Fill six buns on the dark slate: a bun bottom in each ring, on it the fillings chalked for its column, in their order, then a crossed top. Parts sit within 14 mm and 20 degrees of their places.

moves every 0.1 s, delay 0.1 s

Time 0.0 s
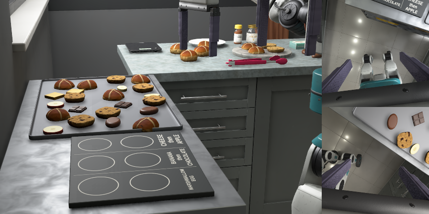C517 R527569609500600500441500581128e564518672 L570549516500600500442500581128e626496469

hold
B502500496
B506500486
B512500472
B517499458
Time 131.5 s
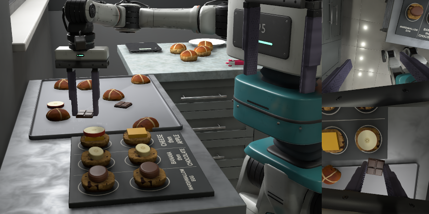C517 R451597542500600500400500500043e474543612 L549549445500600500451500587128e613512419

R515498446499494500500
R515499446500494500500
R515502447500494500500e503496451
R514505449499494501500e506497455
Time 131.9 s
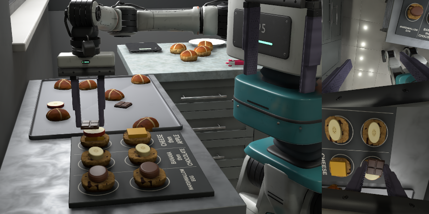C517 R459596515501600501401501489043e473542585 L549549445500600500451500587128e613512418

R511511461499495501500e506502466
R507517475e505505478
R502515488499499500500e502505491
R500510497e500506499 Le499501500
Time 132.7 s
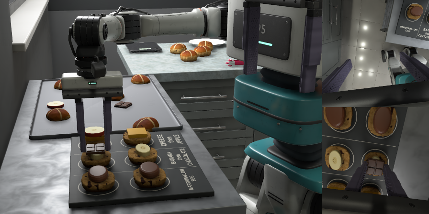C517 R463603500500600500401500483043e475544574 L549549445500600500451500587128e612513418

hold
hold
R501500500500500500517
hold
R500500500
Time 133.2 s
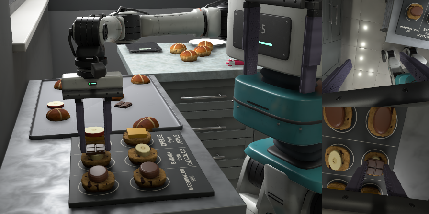C517 R463603500500600500401500483043e475544574 L549549445500600500451500587128e612513418

hold
hold
hold
R500496501
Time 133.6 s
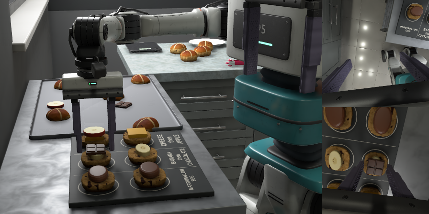C517 R463603500500600500401500483060e475544574 L549549445500600500451500587128e612513418

R500488503
R501484514500502500500
R501485530500504500500
R501489543500506500500
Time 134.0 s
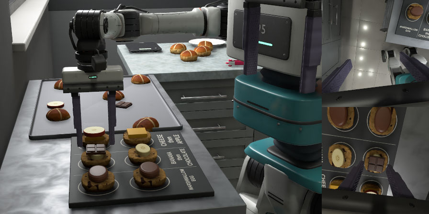C517 R463599503500600500401500484060e474543576 L549549445500600500451500587128e612513418

R502493550500507500500
R503498553501508499500
R503501554501508499500e501499553
R503502554500507499500e506500553
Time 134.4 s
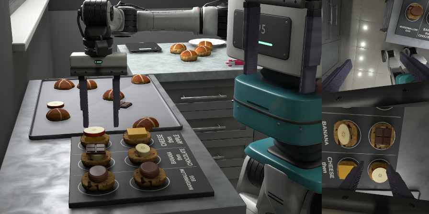C517 R464596526500600500400500496060e472543603 L549549445500600500451500587128e613513418

R503502555500507499500e510501554
R503503555501508499500e514503552
R503503554501508500500
R503503554501507500500
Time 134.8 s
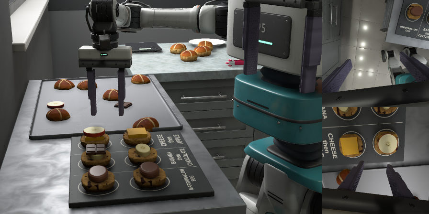C517 R465597547500600499400500506060e476543621 L549549445500600500451500587128e613512418

R502502554501507499500
R502502554501508499500
R503502554501508499500
R503502554501507500500
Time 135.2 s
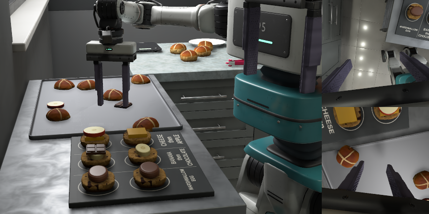C517 R467598573500600500402500519060e491543647 L549549445500600500451500587128e613512418

R503502554501507500500
R502503554500508499500
R502503553500508499500
R502505550501507500500e540496525
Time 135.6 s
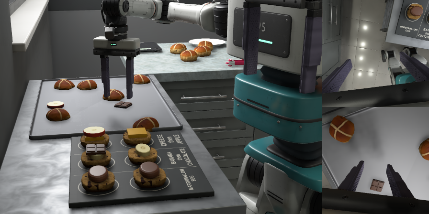C517 R468599594500600499404500528060e505541659 L549549445500600500451500587128e613512418

R502507545501506500500e535499519
R501508534501505500500
R501508521
R501506509
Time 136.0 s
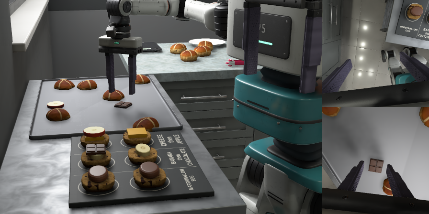C517 R469602613500600500407500537060e520540667 L549549445500600500451500587128e613513418

R500503503500501500500
hold
R500500500500500500500
hold
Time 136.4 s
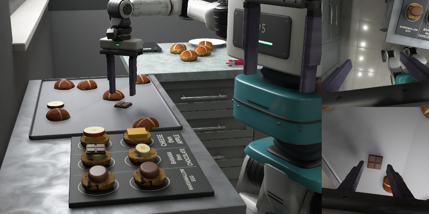C517 R469603616500600500408500538060e522539668 L549549445500600500451500587128e613513418

R500503499
R500509498
R501515498
R501520499
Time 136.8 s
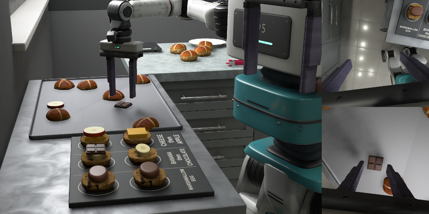C517 R469606615500600500408500538060e522539668 L549549445500600500451500587128e613513418

R500518500
R500512500
R500506500
R500502500
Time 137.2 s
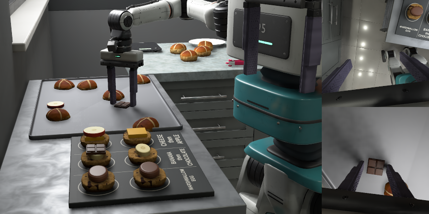C517 R469613615500600500408500538060e522539668 L549549445500600500451500587128e613513418

hold
hold
R500500500500500500482
hold
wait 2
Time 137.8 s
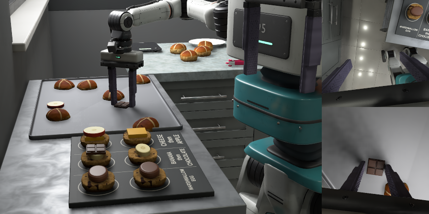C517 R469613615500600500408500538044e522539668 L549549445500600500451500587128e613513418

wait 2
R500496500
R500488499
R502480491500499500500
R504474478500497500500
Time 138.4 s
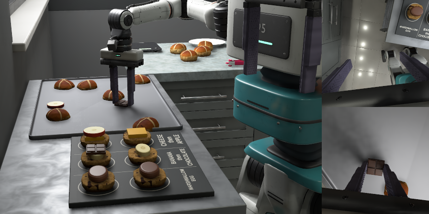C517 R469610615500600500408500538043e522539668 L549549445500600500451500587128e613513418

R505477472500496500500
R504486475500496500500
R503493484
R502498493500499500500
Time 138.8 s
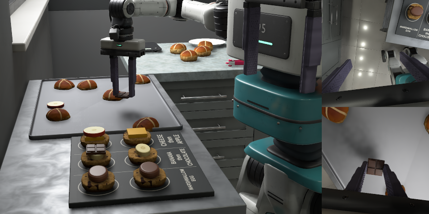C517 R471602605500600500406500533043e516540665 L549549445500600500451500587128e613513418

hold
hold
hold
R502498489500498500500
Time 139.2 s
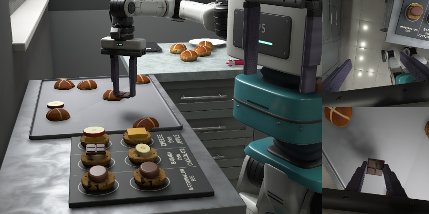C517 R471601603500600500405500532043e514540664 L549549445500600500451500587128e613513418

R504495476500496500500
R506495462500495500500
R508496453500493500500
R510497450500492499500e459504469
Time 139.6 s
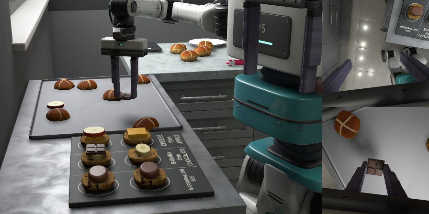C517 R474599588500600500403500525043e502542657 L549549445500600500451500587128e613513418

R510497449500493500500e460502464
R510497449500493500500e462500460
R510498449499493500500e466501456
R509498449499493500500
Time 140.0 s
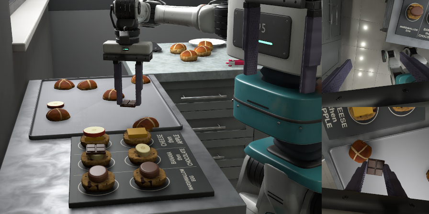C517 R478598566500600501401500514043e486543639 L549549445500600500451500587128e613513418

R509498450499492500500
R509497450499492500500
R510498449499493500500
R510498449499493500500
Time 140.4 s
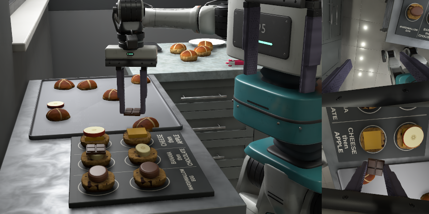C517 R482597544500600500400500503043e475544617 L549549445500600500451500587128e612513418

R509498449499492500500
R509498450499492500500
R509499450499493500500e497494449
R509502450499493500500
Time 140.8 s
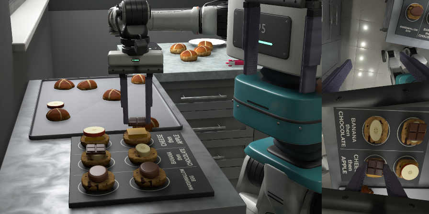C517 R486596525500600500400500493043e472543600 L549549445500600500451500587128e612513418

R509506452499493500500
R507512463500494500500
R505515476499496501500
R502513488
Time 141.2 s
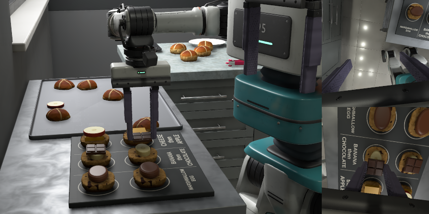C517 R489600506500600501401500484043e473543580 L549549445500600500451500587128e613513418

R500510497499500500500
hold
hold
hold
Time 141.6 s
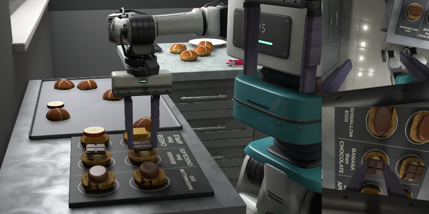C517 R489603505500600500401500483043e474545578 L549549445500600500451500587128e613513418

R500500500500500500526
hold
hold
hold
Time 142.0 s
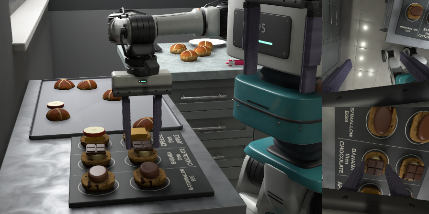C517 R489603505500600500401500483069e474545578 L549549445500600500451500587128e613513418

R500499500
R499492502
R496485506500501500500
R487484519500504500500
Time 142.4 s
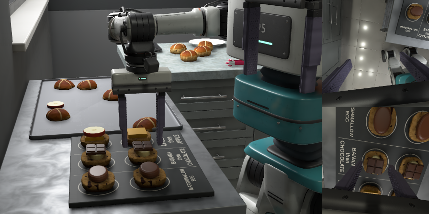C517 R489600506500600500401500483069e474544579 L549549445500600500451500587128e613513418

R478486532500507500500
R472491541500509500500
R469496545501511500500e497497547
R468500546501511500500e501498548
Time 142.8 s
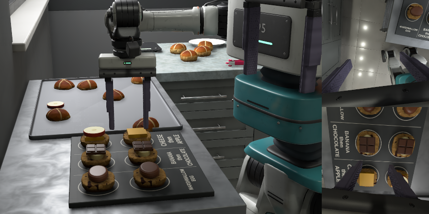C517 R479596520500600500400500494069e472543591 L549549445500600500451500587128e613513418

R468501546500510500500
R468502547500510500500
R468502547501511500500
R468502546501511500500
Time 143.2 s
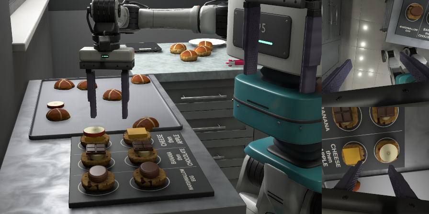C517 R465596540500600499401500510069e474543611 L549549445500600500451500587128e613513418

R468502546501510500500
R468502546500510500500
R468502546500510500500e513497530
R468502547501511500500
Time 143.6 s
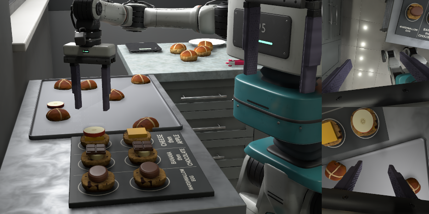C517 R451597560500600499403501526069e479544627 L549549445500600500451500587128e613513418

R468502546501511501500
R468502546501510501500
R468502546500510500500
R468502546500511500500
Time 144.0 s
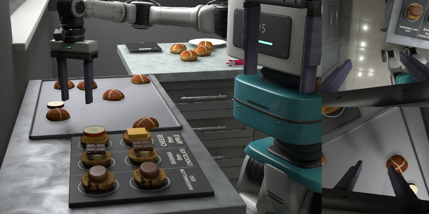C517 R436598583501600500409501542069e485543638 L549549445500600500451500587128e613513418

R468502546501511501500
R468503546501510501500
R469504545500510501500e500497502
R472506541500509501500e498498498
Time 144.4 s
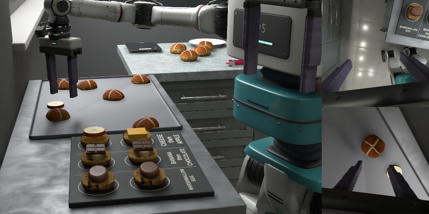C517 R424599601501600500416501555069e486544640 L549549445500600500451500587128e613513418

R475507535501508501500e497499496
R484508523501505501500
R491507511501503501500
R496504504
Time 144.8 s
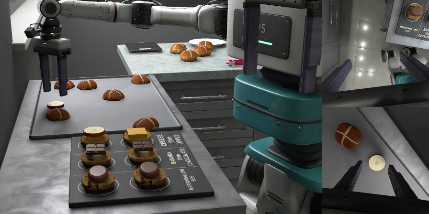C517 R415602614500600500422501563069e485543639 L549549445500600500451500587128e613513418

hold
hold
hold
R500507499
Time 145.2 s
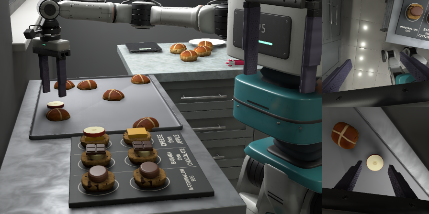C517 R414603614500600500423500563069e485543639 L549549445500600500451500587128e613513418

R500514499
R500519499
R500519500
R500515500
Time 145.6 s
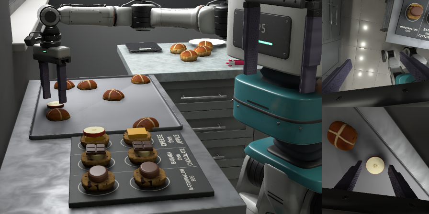C517 R414610614500600500423500563069e485546639 L549549445500600500451500587128e613513418

R500509500
R500504500
hold
hold
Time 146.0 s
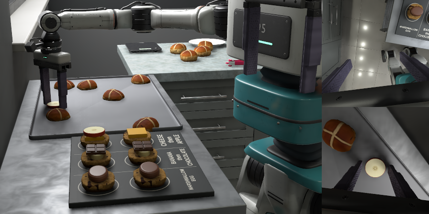C517 R414613614500600500423500563069e485546639 L549549445500600500451500587128e613513418

R500500500500500500480
hold
hold
hold
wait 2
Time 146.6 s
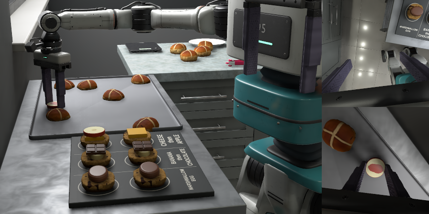C517 R414613614500600500423500563049e485546639 L549549445500600500451500587128e613513418

R500498500
R501492499
R503484497500499500500
R510477489500496500500
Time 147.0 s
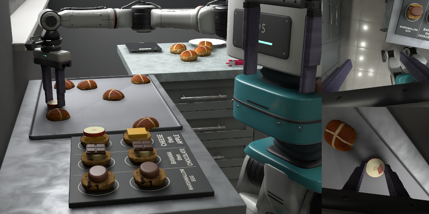C517 R415611614500600500423500563049e485546639 L549549445500600500451500587128e613513418

R517474480500494500500
R518480479500494500500
R514490484500495499500
R508497491
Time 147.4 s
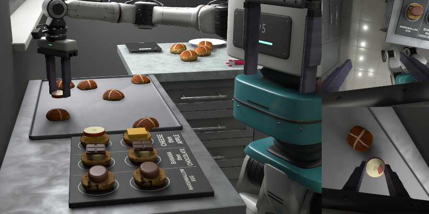C517 R421601606499600501418499557049e487544641 L550549445500600500451500587128e613513418

hold
hold
hold
R508498491499497500500
R518495480499493500500
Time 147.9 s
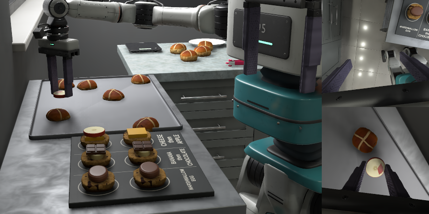C517 R422601605500600500417500556049e487544641 L549549445500600500451500587128e613513418

R527495470500491500500
R533496462500489500500e501498502
R535497459500487500500e498496498
R536497458500487499500
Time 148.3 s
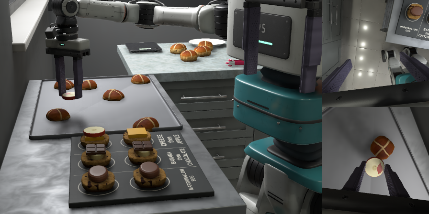C517 R433599593500600500411500545049e488543643 L549549445500600500451500587128e613513418

R537497458500487499500
R536498458500487499500
R536498458499487499500
R536497459499488499500
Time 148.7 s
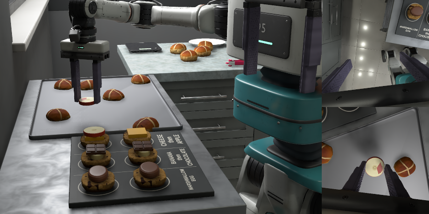C517 R449598575500600501403499526049e485543639 L549549445500600500451500587128e613513418

R536497459500488500500e486498476
R536498458500487500500e486497474
R536498458499487499500
R536499459499488499500
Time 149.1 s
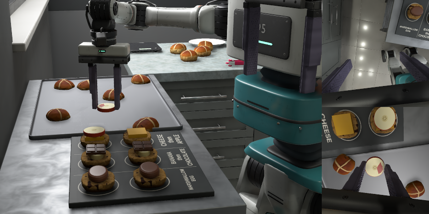C517 R464597556499600501400499507049e479543629 L549549445500600500451500587128e612513418

R536502459500488499500
R534505460500488500500
R527511469499490500500
R518515480499493499500
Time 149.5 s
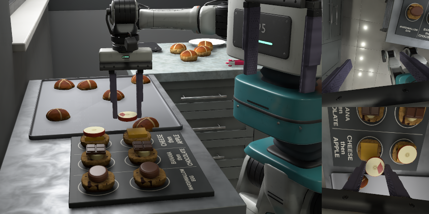C517 R481598537499600500401499487049e473544609 L549549445500600500451500587128e613513418

R509514491
R502510497
hold
hold
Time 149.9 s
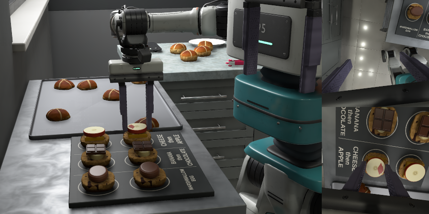C517 R485603533500600500401500483049e473547607 L549549445500600500451500587128e613513418

hold
R500500500500500500540
R500500500500500500540
R500500500500500500540
R500500500500500500540
R500500500500500500540
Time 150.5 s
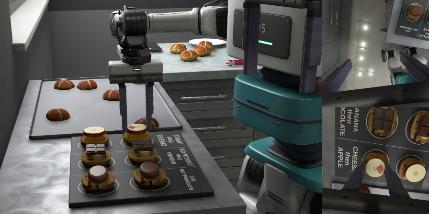C517 R485603533500600500401500483058e473547607 L549549445500600500451500587128e613513418

R500500500500500500532
hold
hold
R500499500
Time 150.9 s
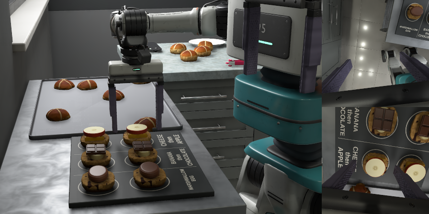C517 R485603533500600500401500483100e473547607 L549549445500600500451500587128e613513418

R500493501500499501500e500494499
R500487503501496501500e499490502
R501486507501491500500 Le501499501
R501488510501486500500
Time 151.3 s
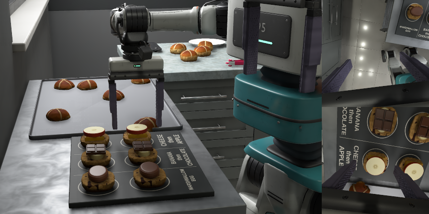C517 R485601534499600500402499480100e473544607 L549549445500600500451500587128e612513418

R501491512500483500500
R501496514500482499500
R501497514500481499500
R501498514501481500500
